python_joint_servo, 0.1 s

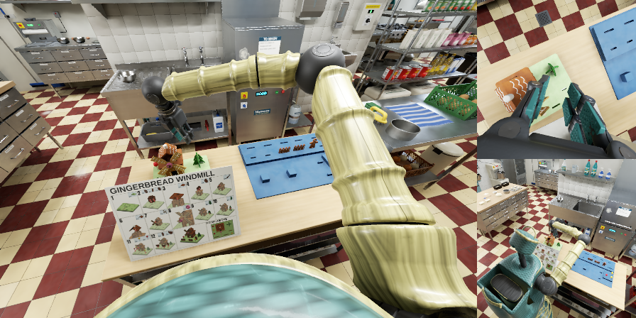R joints 108 10 75 92 95 85 -66, 750 139 1102, 21 -16 -97, -57 -82 1, 36. Torso joints 707. Base. Head -8 45. Camera 131 -12 1558, 70 -10 -71, -14 -99 0
arm.servo_j([1.894, 0.176, 1.310, 1.600, 1.650, 1.484, -1.150])
arm.gripper.move(0.036)
torso.move(0.707)
base.move(0.000, 0.000, 0.000)
head.move(-0.136, 0.788)

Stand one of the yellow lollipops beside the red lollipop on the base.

arm.servo_j([1.903, 0.274, 1.287, 1.663, 1.651, 1.517, -1.090])
head.move(-0.138, 0.788)
